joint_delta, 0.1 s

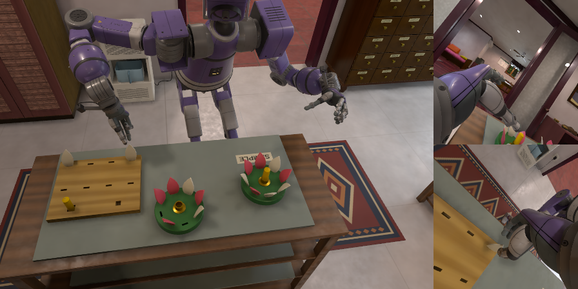R joints 109 122 -90 133 -79 76 9, 251 -411 810, 56 17 -81, -83 15 -54, 31, tips 15 24 124, 24 69 125, 7 70 125, -10 40 66. L joints 13 26 34 128 108 -43 11, 436 254 946, 40 -91 -12, -86 -33 -38, 96, tips 15 12 123, 21 -106 124, 4 -106 125, -13 -107 122. Torso joints 299. Base. Camera 1055 -346 1612, -63 23 -74, 30 95 3

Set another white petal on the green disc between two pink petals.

R493479486493484480511492t500504500i500496500m500495500r500500500 L500500499500499500500500
